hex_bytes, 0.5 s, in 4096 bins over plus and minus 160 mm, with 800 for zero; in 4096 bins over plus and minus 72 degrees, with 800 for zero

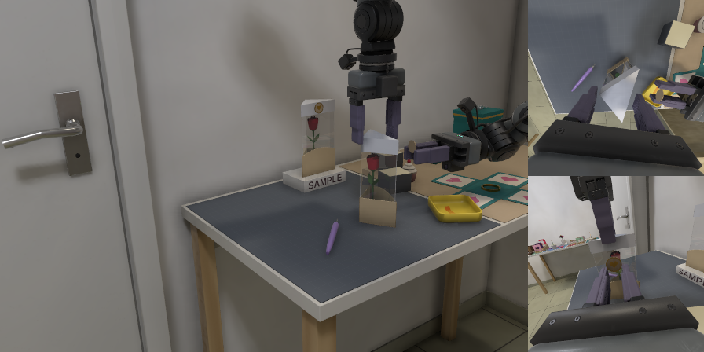R 293 283 942, -95 0 -32, -32 0 95, 24. L 202 228 906, 0 100 0, 95 0 32, 64. Base. Camera 408, -2 32 95, 100 5 0

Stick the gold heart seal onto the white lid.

8027E18E37F28017FFC29800800800800800800259800800800
